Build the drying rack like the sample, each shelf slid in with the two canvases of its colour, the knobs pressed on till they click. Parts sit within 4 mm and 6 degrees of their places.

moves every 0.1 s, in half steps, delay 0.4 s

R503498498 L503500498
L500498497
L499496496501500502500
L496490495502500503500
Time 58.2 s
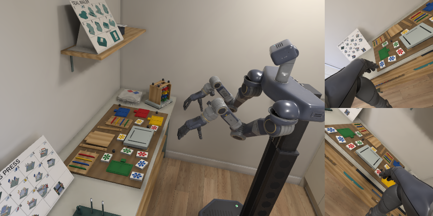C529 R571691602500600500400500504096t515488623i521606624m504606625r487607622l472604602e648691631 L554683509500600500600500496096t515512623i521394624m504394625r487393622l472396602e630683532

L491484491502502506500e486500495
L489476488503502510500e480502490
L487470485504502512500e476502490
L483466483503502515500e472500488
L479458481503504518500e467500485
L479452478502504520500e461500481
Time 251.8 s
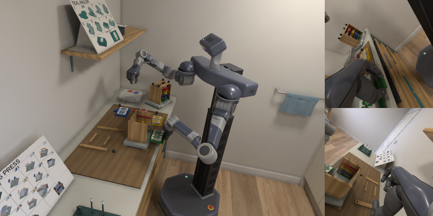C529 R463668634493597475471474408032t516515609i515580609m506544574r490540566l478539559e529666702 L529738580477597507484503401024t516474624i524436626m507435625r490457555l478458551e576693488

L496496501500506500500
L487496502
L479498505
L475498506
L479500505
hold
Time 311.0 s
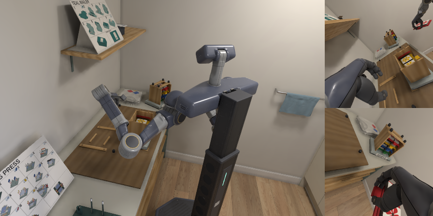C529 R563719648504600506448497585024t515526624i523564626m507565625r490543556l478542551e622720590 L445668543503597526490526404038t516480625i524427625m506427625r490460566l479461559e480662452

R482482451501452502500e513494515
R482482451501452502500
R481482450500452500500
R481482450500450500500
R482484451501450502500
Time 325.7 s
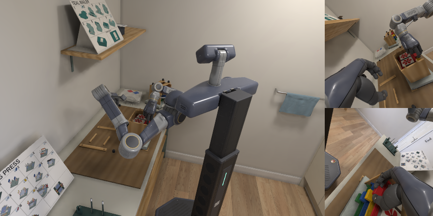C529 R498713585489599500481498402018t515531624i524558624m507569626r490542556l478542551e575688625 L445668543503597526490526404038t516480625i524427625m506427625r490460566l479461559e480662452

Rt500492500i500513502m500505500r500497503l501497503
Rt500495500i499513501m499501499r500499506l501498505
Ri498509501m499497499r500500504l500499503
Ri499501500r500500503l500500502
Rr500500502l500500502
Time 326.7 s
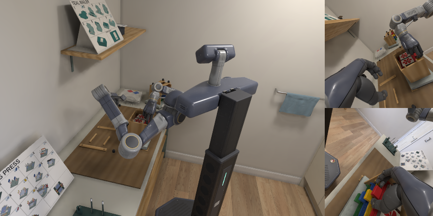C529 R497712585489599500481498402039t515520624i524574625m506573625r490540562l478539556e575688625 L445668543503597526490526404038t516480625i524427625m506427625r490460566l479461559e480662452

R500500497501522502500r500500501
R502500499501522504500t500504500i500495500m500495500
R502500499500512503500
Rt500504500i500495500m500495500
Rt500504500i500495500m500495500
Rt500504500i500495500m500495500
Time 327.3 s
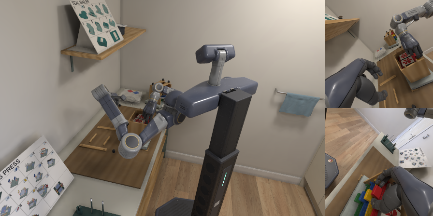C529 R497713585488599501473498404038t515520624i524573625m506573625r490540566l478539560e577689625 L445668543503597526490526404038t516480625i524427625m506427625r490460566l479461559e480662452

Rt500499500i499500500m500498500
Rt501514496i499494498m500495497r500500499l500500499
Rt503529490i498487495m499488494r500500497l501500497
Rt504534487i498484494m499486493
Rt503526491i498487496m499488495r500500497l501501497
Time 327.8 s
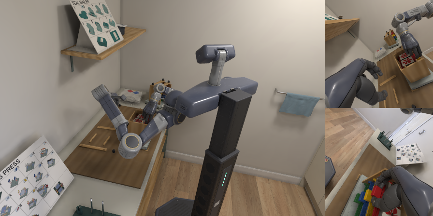C529 R497713584487599502468497405028t515523625i524566626m506566626r490540566l479539560e578690625 L445668543503597526490526404038t516480625i524427625m506427625r490460566l479461559e480662452

Rr500500497l501500497
Rr500500497l501500498
Rt503528490i499486496m500487495r500500497l500500498
Rt503531488i499484495m500485494r500500497l500500498
Rt504533487i498483494l500500498
R504498499t503530489i498485495m499486494r500501498l500501498
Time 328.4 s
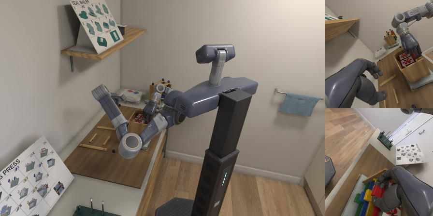C529 R497713585488599502468498405024t515526624i523566625m506566625r490540562l479540556e578690625 L445668543503597526490526404038t516480625i524427625m506427625r490460566l479461559e480662452

Rt502525491i498487496m499488495
hold
Rr499501499l500501499
hold
R503498500500498500500
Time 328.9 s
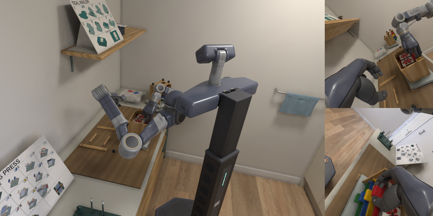C529 R497713585487599502468497405024t515527624i524566625m506566625r490541558l479540552e578690625 L445668543503597526490526404038t516480625i524427625m506427625r490460566l479461559e480662452

R504496505500492500500r500502499
R505496506500488500500
R505498506499488498500
R505498506499488498500
R505496506500486500500
R504498505500490500500
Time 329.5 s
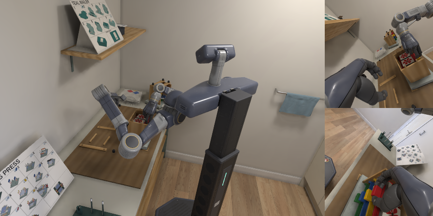C529 R497713585488599501470498404024t515526624i524566625m506566625r490542556l478541551e578690625 L445668543503597526490526404038t516480625i524427625m506427625r490460566l479461559e480662452

R503500500502498499500
hold
hold
R503500500
hold
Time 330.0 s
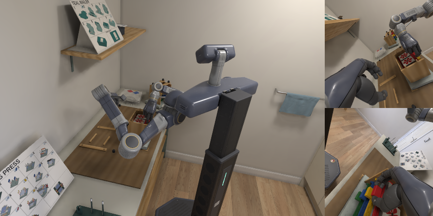C529 R498712587489599499481497402024t515526624i524566625m506566625r490543556l478541551e576688625 L445668543503597526490526404038t516480625i524427625m506427625r490460566l479461559e480662452

hold
L515516504503502500500
L527536510504502499500
L541558515507504500500
L550574518509504499500e536564496
L556582523510506497500e543570498
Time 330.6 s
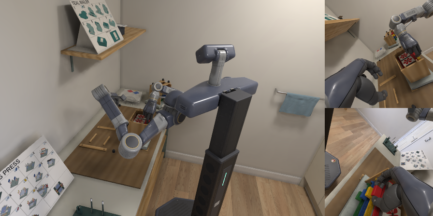C529 R498713587489599500481498402024t515526624i524566625m506566625r490543556l478541551e575688625 L445669543503597526490526404038t516480625i524427625m506427625r490460566l479461559e480662452

L558586525510506500500e550574504
L558586525510506500500e556576509
L556582523510506497500e564594530
L547568520509504499500e569620568
L536552516506504501500e570622593
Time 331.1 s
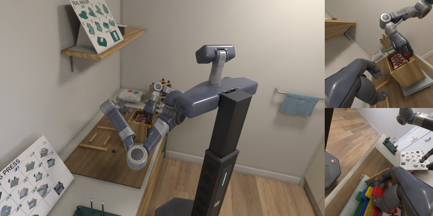C529 R498713587489599500481498402024t515526624i524566625m506566625r490543556l478541551e575688625 L459690549506594534485534407038t516480625i524427625m506427625r490460566l479461559e491681451

L531544515504504499500e563598597
L525534517e547562575
L519524519e527532547
L514512522500500500500e510518530
L509506523e502512523
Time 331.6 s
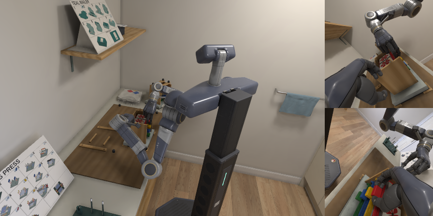C529 R498713587489599500481498402024t515526624i524566625m506566625r490543556l478541551e575688625 L470708555508591541482542411038t516480625i524427625m506427625r490460566l479461559e510710469

L507502520e499508518
L506500515e499506518
L505500511m500500501e500506517
L505500506e502506516
L504500505e501506514
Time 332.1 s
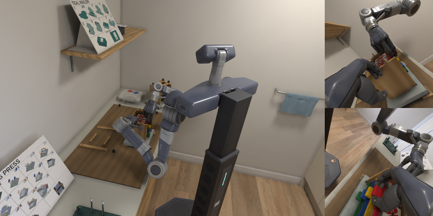C529 R498713587489599500481498402024t515526624i524566625m506566625r490543556l478541551e575688625 L473712560509591541482542411038t516480625i524427625m506427625r490460566l479461559e514715478

L504500505m501500500e499504513
Rt503527491l500501500
Rt504531489i498485495m499486495
Rt504532487i498484494m499485494 Lm500498500
Rt503527491i498487496m499488496
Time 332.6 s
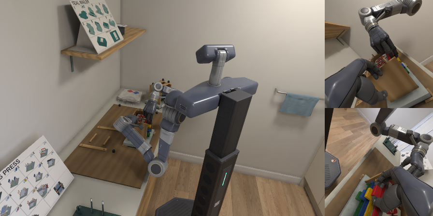C529 R498713587489599500481498402025t515526624i524566625m506566625r490543556l478541551e575688625 L473712562509591541482542411037t516480625i524427625m506428625r490460566l479461559e514717483

Rt504531488i498485495m499486494 L504500499m500497501
Rt504533487i498484495 L503498493
Rt504536485i498482494m500484493 L501498484m500497501e504504509
L497496475e507508517
R503498498 L498494474m500501500e503506515
Rt504532488i498484495m499486494 L500496483e499502506
Rt503526491i498488496m499489495 Le498500501
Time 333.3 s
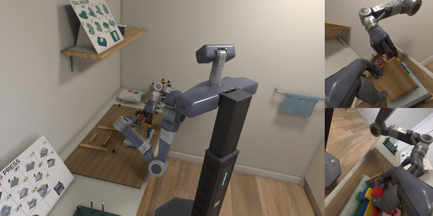C529 R498713587489599500481498402024t515527624i524566625m506565625r490543556l478542551e575688625 L473712561509591541482542411038t516480625i524427625m506426626r490460566l479461559e515717483

L502498499
hold
Ri498487496
hold
L503498500
hold
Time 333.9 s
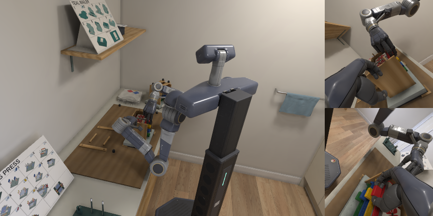C529 R498713586489599500481498402024t515526624i524566625m507566625r490543556l478542551e575688625 L472711557509591541482542411038t516480625i524427625m506427626r490460566l479461559e516718486

hold
Rt502523492i498488496m499489496
Rt501511498i499495499m499495499
Rt500499500i500501500m500501500
Rt500498500i500502500m500502500
Rt500498500i500503500m501503500
Rt500497500i500504500m500504500
Rt500496500i500505500m500505500r500499502l500499501
Rt500497500i500503500m500503500r500498506l501498505
Rr500499504l500499503
Rr500497504l501498505
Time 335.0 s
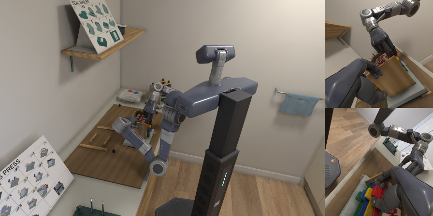C529 R498713586489599500481498402030t515524624i524568625m507568625r490543556l478542551e575688625 L472711557509591541482542411038t516480625i524427625m506427626r490460566l479461559e516718486

Rr500498504l501499504
Rt500501500
Rr500500502
Rr500500502l500500502
L501494492
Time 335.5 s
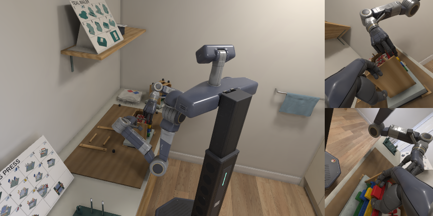C529 R498713586489599500481498402037t515520624i524572625m507572625r490541561l478540555e575688625 L472711557509591541482542411038t516480625i524427625m506427626r490460566l479461559e516718486

Rr500501501l500500501 L499486481e495500506
L500486483e497502510
L503494493
hold
hold
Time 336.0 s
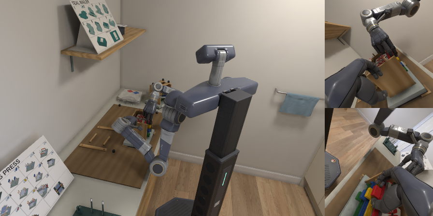C529 R498713586489599500481498402037t515521624i524572625m507572625r490540566l479539560e575688625 L472710556509591541482542411038t516480625i524427625m506427626r490460566l479461559e516718486

hold
Lt499501500i499498501m500502499
Lt499509501i497488502m499514491
Lt499521501i495477501m499525474
Lt500528499i495473498m499523462
Lt501523497i494481496m502513462
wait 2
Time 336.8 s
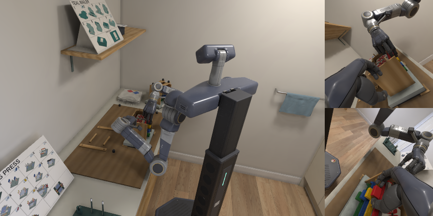C529 R498713586489599500481498402037t515521624i524572625m507572625r490540566l479539560e575688625 L472709555509591541482542411040t515482625i523422627m506432623r490460566l479461559e515719487

Lm500501496
hold
hold
hold
hold
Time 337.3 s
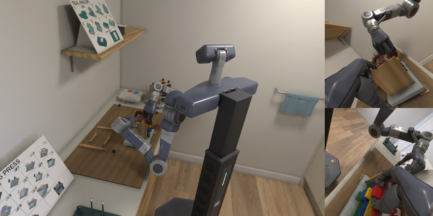C529 R498713586489599500481498402037t515521624i524572625m507572625r490540566l479539560e575688625 L472709555509591541482542411072t515512623i515395624m506456576r490460566l479461559e515719487

L502496499t500497501i500502501
R513498498 L494480499t500485502i500515502
R524498495 L483466500t500484499i500517498
R533500494e525510507 L456472500t500487497i500513496
R540498493e529512509 L428488500t500491491i500511485
R550486498498504501500e537514510 L414514501t500488484i501511485
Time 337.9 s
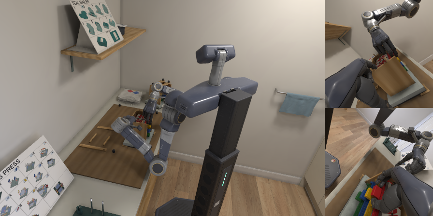C529 R498713586489599500481498402037t515521624i524572625m507572625r490540566l479539560e575688625 L471708555509591541482542411069t516511623i515396624m506457574r490460566l479461559e515718487

R561472505497508500500 L411538500501500502500t500489486i501510489
R571464530496520501500 L415550502495500506500t500492494i500500499
R577462555494530502500 L420554502487498509500t500495499i501505498m500500499r500500499l500500499
R578462567495536504500 L422558502482496513500t500499499i500502499m500499500r499500500l500500501
R577462568494538502500 L424562504477494516500t500499498r500500501l500500501
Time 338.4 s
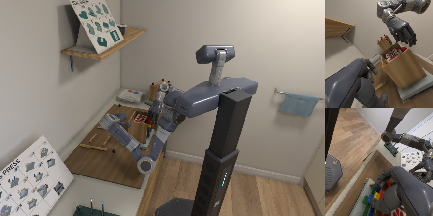C529 R508711585488599500479497402037t515521624i524572625m507572625r490540566l479539560e583691627 L454707555509591541482542411032t516487612i516422610m506457574r490460566l479461559e500711480

R577464568494536502500e581514496 L424564504476494518500i500501500m500500501r500500501e456470507
R577464568492536503500 L425564502476496518500t501496499i501505499m500501500r500500499l500500499e455468510
R577462568492536503500 L428566503477496516500t501489497i502512496m500500497r500500497l501500497
R578462570494536502500e578492498 L429566505477496516500t500499499i500502499m500500499r500500499l500500499
R578462570494536502500e583482502 L438562503479496515500t500502500i499495501m500500501r500500501l500500501
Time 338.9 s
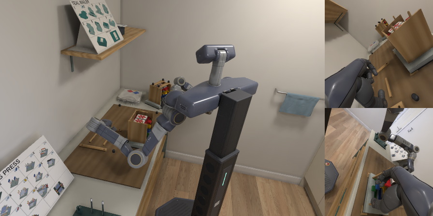C529 R528700601485599499451491413037t515521624i524572625m507572625r490540566l479539560e603698628 L431723555499596527481527406025t516481607i516426608m506456574r490460566l479461560e487705482

R577464568494538502500e585476498 L450554502484496512500i499493502
R577464568494538502500e576480492 L468544501489498508500t500502501
R577462568494536502500e563482489 L486532501
R575462566494536502500e568474488 L497518500498500504500
R575462566494536502500e564472486
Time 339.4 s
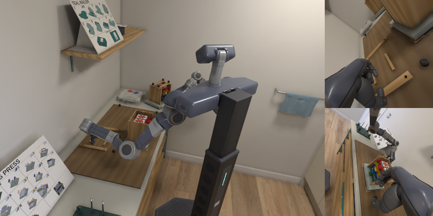C529 R550689622481598498422484439037t515521624i524572625m507572625r490540566l479539560e630697626 L410742555485599506482503402020t517478606i517428607m506457574r490460566l478461559e475696488

R577464568494536505500e551478485
R577464568494538505500
R575464566494538502500
R573464566494536502500e543466491
R566466561494532502500e551458488
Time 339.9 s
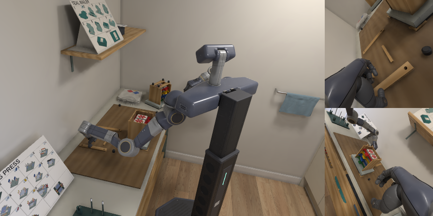C529 R569680639478598499408479467037t515521624i524572625m507572625r490540566l479539560e645692623 L408747555483598503482500402021t517478606i517428607m506457574r490460566l478461560e474696490

R559470551497530502500e537464490
R545478539498522501500e521478495
R532484526498514501500
R514492512498508501500
R504498502
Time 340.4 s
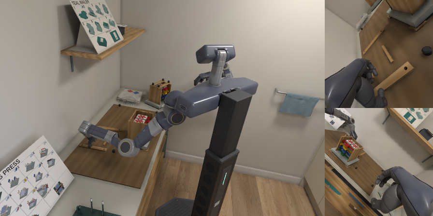C529 R588671657475597501403475501037t515521624i524572625m507572625r490540566l479539560e657684619 L408747555483598503482500402021t517478606i517428607m506457574r490460566l478461560e474696490

hold
hold
hold
hold
R499498496
hold
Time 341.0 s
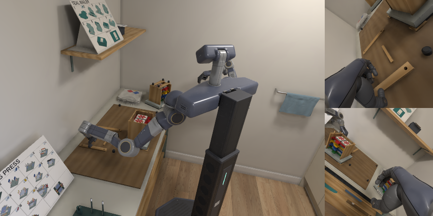C529 R593668662474597502404474510037t515521624i524572625m507572625r490540566l479539560e660681618 L408747555483598503482500402021t517478606i517428607m506457574r490460566l478461560e474696490

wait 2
L500520497502492499500
L502538496502486499500
L502538496502490499500
L500530497t500496500i500504500
L502520499t500495500i500505500
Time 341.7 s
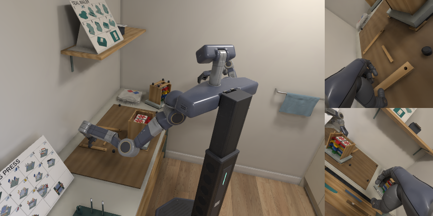C529 R593668662474597502404474510037t515521624i524572625m507572625r490540566l479539560e660681618 L408748555483598503485500401021t517478606i517427607m506457574r490460566l478461560e475697490

L502512499
Li501505500
hold
Lt501498500i501504501
Lt501497500i500504501
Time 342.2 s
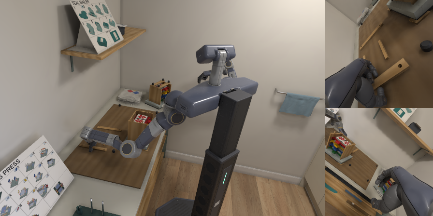C529 R593668662474597502404474510037t515521624i524572625m507572625r490540566l479539560e660681618 L408756555483599503489501401015t517474606i517432607m506457574r490460566l478461560e477699492

Li500504501
L500504497t500499499i500502499
Lt500495497i501505497m500500497r500500497l501499498
L500502497t501490495i502509495
L502492496i502510496m500500497r500500497l501500497
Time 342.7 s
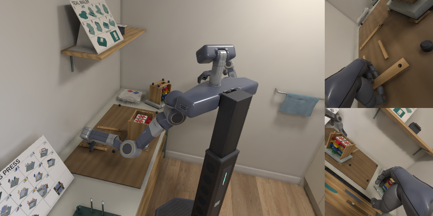C529 R593668662474597502404474510037t515521624i524572625m507572625r490540566l479539560e660681618 L408755555483599503489501401011t517472607i518436608m506457574r490460566l478461560e477699492

L502482496t501489496i502512495m500500497r500500497l501500497
L500470497t500491497i501511496m500500497r500500497
L500466500t500495498i501507497m500500497r500500497l500500498
L500476500t500496498i501506498m500500497r500500497l500500498
L502490499m500500497l500500498
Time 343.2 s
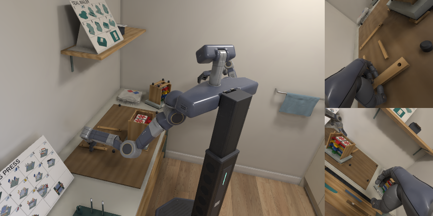C529 R593668662474597502404474510037t515521624i524572625m507572625r490540566l479539560e660681618 L408755555483599503489501401010t518471606i518436607m506457571r490460563l479461557e477699491

Lm500500497r500499497l500499498
Lm500500497l500499498
hold
Li501506497m500499498r500499499l500499499
hold
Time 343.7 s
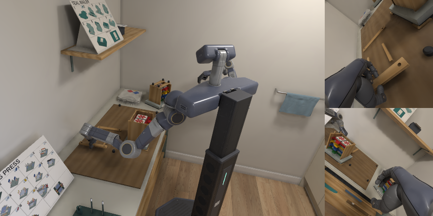C529 R593668662474597502404474510037t515521624i524572625m507572625r490540566l479539560e660681618 L408750555483599503489501401010t518471607i518436608m506456566r490460559l479460553e476698490

L499500498
Lt499496498m500499500r499498499
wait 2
L514480502500506500500
L527460507500514500500e496492488
L545442514500524500500e493488487
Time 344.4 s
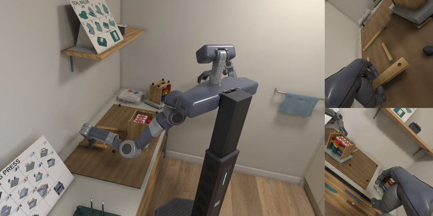C529 R593668662474597502404474510037t515521624i524572625m507572625r490540566l479539560e660681618 L408750555483599503489501401010t518471607i518436608m506455562r490458556l478459551e476698490

L558430522499532498500e491486491
L568424525499538498500i501507497e486484498
R502500499 L570422525499540498500t500495498i501508496e483482500
L570422525499540498500t500493497i501509495e479478505
L572424527498542497500t500492497i501510495e477476512
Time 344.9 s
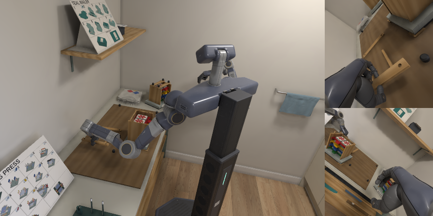C529 R593668662474597502404474510037t515521624i524572625m507572625r490540566l479539560e660681618 L413742557483599505479501402011t517471606i518436608m506455563r490457556l478459551e476697488

L574424528498544497500t500491496i502511494e473472517
L576426529500544497500t501490495i503512493e472472523
L577430528500544497500e474472529
L578434530498544497500e473470537
L582438532498546497500i501512494e469458535
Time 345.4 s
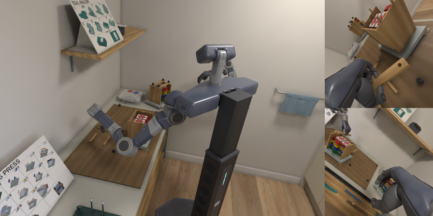C529 R593668662474597502404474510037t515521624i524572625m507572625r490540566l479539560e660681618 L432722565487599509445500417011t517471607i518436608m506455563r490457556l478459551e472692488

L583442533499548498500e462438530
L586450534499550498500e463432534
L592458535499552496500e469436545
L596472537499556496500e477444556
L594486538499556496500e485454568
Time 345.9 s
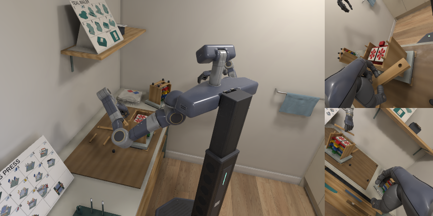C529 R593668662474597502404474510037t515521624i524572625m507572625r490540566l479539560e660681618 L453703573493599512415500447010t518471606i519436608m506455563r490457556l478459551e464684496

L586504534499550498500e496478570
L573520529499540498500e505498565
L550526518500528497500
L527526507500516497500t500492496i502511494
L511516502502508499500t499493497i501510495
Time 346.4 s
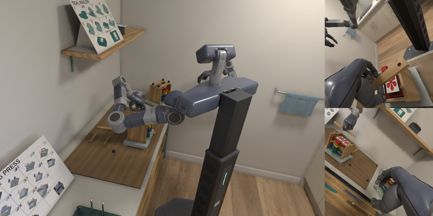C529 R593668662474597502404474510037t515521624i524572625m507572625r490540566l479539560e660681618 L478694584501599512400502495010t518471607i518436608m506455563r490457556l478459551e457667509

Lt499497499i501506497l500499499
hold
hold
hold
hold
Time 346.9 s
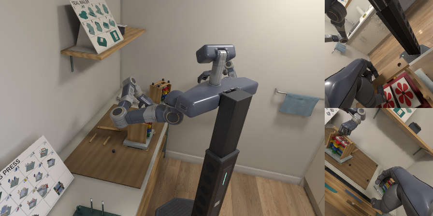C529 R593668662474597502404474510037t515521624i524572625m507572625r490540566l479539560e660681618 L491699589505599511402503519011t518471607i518436608m506455563r490457556l478459551e458669519

L499500496
hold
hold
hold
L499508496497498500500
L501516494497496500500
